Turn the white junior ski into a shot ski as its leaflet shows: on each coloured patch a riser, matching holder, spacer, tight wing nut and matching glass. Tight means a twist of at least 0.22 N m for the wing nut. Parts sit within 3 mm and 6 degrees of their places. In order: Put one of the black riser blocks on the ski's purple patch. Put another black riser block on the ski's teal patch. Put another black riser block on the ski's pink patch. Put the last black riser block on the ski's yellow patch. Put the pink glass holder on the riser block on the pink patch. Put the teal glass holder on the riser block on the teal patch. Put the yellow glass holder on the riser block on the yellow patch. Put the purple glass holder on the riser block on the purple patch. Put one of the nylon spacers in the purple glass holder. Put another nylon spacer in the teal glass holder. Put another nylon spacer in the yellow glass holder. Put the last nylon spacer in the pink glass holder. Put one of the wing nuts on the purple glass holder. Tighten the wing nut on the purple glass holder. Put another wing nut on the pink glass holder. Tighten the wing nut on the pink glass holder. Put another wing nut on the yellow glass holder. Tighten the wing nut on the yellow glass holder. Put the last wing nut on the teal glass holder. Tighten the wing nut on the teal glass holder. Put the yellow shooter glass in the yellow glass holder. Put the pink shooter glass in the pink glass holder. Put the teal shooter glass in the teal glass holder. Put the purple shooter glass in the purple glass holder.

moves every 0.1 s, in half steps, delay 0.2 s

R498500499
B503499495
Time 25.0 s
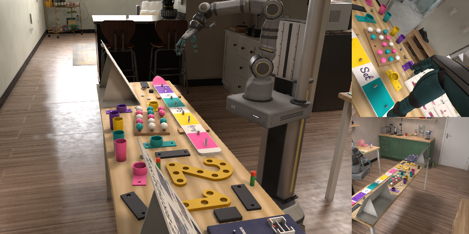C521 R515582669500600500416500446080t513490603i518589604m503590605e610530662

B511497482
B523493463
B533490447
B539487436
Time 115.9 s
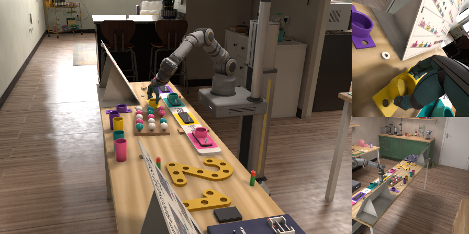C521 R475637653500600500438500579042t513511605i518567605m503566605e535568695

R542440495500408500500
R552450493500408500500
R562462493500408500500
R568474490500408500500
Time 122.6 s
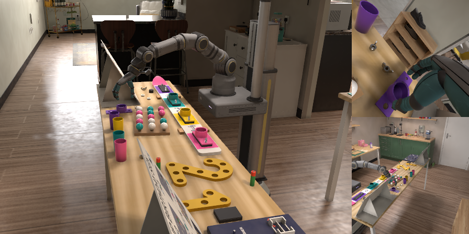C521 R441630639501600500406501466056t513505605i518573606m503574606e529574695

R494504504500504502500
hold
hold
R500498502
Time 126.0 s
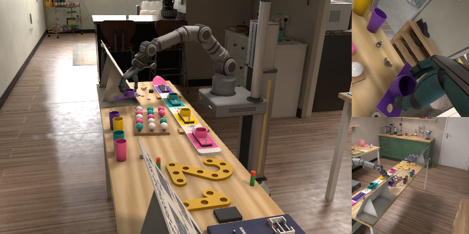C521 R449624646499600500415499447042t513510604i518565605m504566605e534563705

R571500606500452498500
R561500613500452498500
R553500617500450498500
R547500621500450498500
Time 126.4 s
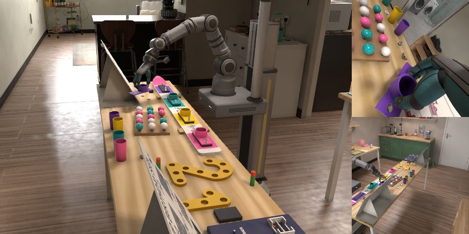C521 R463623660500600500433500426042t513510604i518565605m504566605e543553720

R541500623500450498500
R537500625500452498500
R535500625500452498500
R533500625500452498500
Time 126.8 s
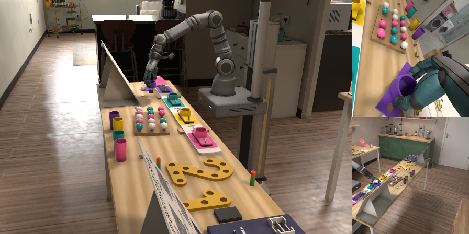C521 R472623678500600500456500410042t513510604i518565605m504566605e550549728

R531500625500452498500
R531502627500452498500
R531506627500452498500
R531510625500452498500
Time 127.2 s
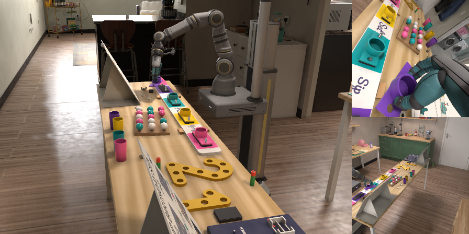C521 R478623698499600500481500402042t513510604i518565605m504566605e553548732

R529518617500454498500
R524526603502458498500
R518536576502468498500
R511540548502478498500
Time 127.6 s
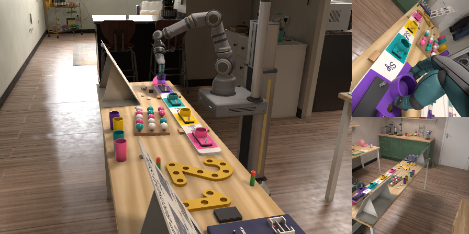C521 R483624718499600499508499400042t513510604i518565605m504566605e550549736

R505532522500488498500
hold
R500506502500498500500
hold
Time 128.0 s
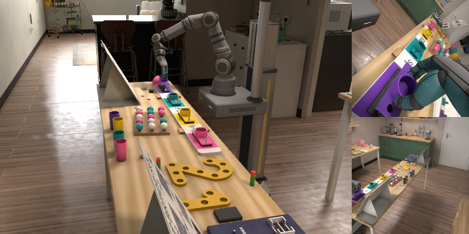C521 R486630728500600500523500403042t513510604i518565605m504566605e546551739

hold
hold
R498504500
R498508500498500502500
R498512500
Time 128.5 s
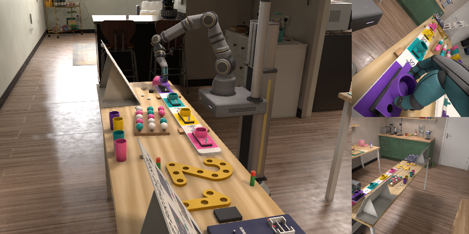C521 R486630728500600500524500403042t513510604i518565605m504566605e546551739

R498514500
R498516500
R498520500
R500522500
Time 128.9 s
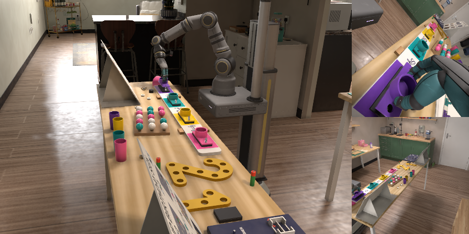C521 R485632728499600499524499403042t513510604i518565605m504566605e545551740

R500522500
R500520500
R500516500
hold
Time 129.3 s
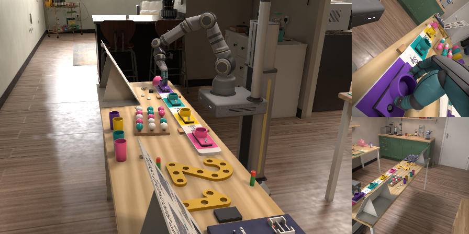C521 R485636728499600499524499403042t513510604i518565605m504566605e544552740

Ri501492499m499494499
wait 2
Rt500507499i499496499m500497499
R498500500500498500500t500499500i499500500m501500500
Ri499501500m501501500
R498498500500496500500t500499500i500502500m501502500
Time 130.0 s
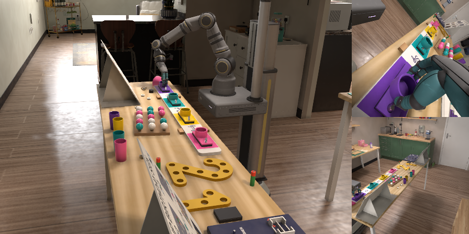C521 R486637728499600499524499403042t513510604i519565605m502566605e543552740

R500496500t500498500i500502500m500503500
R500492500t500498500i500503500m500503500
R500474500t500496500i500505500m500505500
R494456494t500504500i500497500m500497500
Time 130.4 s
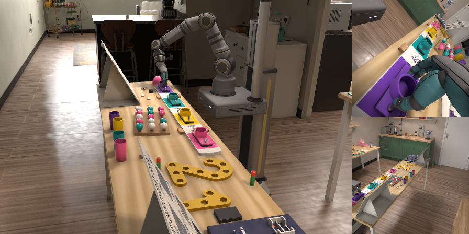C521 R485637728499600499526499403047t513508604i518568605m503568605e543553741

R473446475t500511500i500490500m500490500
R451448449502502498500t500513500i500488500m500488500
R426462428t500503500i500499500m500499500
R414476414t500507499i500496499m500498499
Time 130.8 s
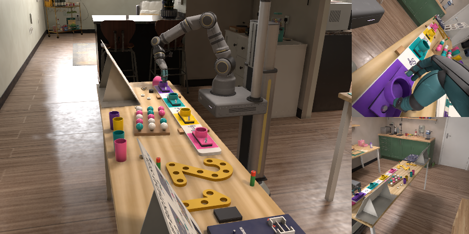C521 R485632727499600499526499403044t513510604i518566606m503567606e545552740

R408494408t500502500i500498500m500498500
R410506408t500503500
R418522416500502502500i500499500m500499500
R432534428t500507499i500495499m500497499
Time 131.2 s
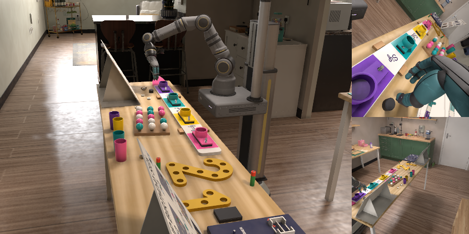C521 R472627715500600500525500403029t513518604i518560605m503561605e536556738

R453544451t500501500i500499500m500499500
R471546473t500504499i500497499m500497499
R488534488t500498501i500502501m500500501
Ri500502500m500501500
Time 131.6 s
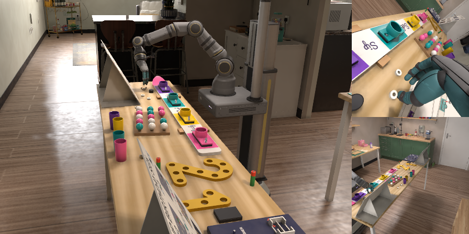C521 R460631702500600500525500403022t513522604i518556605m503558605e525564735

R500506500500500500500
Rt500499500
hold
hold
